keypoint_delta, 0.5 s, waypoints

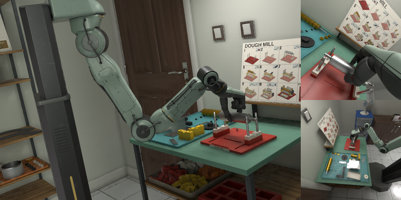R 316 417 1418, 10 99 7, 82 -12 55, 22, tips 20 27 148, 20 84 150, 8 54 75, -14 52 67. Base. Camera 1300, -3 20 98, 99 16 0

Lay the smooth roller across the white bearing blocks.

R499538500514497507489501490t502520495i503481495m500499501r500500500 B500500500
